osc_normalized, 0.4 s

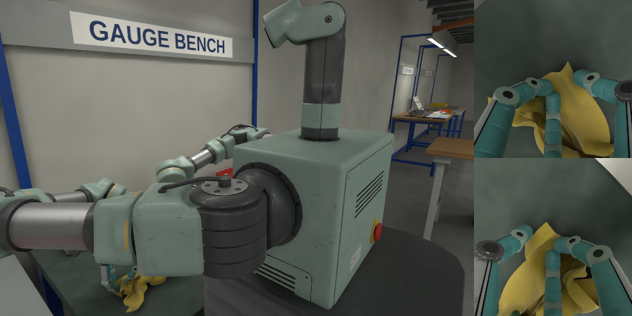R 458 -8 880, 1 0 -100, -100 4 -1, 21, tips 0 -36 153, 8 5 147, -8 5 146. L 451 177 875, -2 0 -100, 100 -3 -2, 19, tips 0 34 146, 8 -4 146, -8 -4 146. Base. Camera -167 452 1372, 62 -74 -26, -77 -64 0

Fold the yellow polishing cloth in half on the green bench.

[-0.001, 0.000, 0.002, 0.000, 0.000, 0.000, 0.91, 0.000, 0.000, 0.000, 0.000, 0.000, 0.000, 0.000, 0.000, 0.000, -0.002, -0.001, 0.001, 0.000, 0.000, 0.000, 0.66, 0.000, -0.014, 0.024, 0.000, 0.000, 0.000, 0.000, 0.000, 0.000, 0.000, 0.000, 0.000]
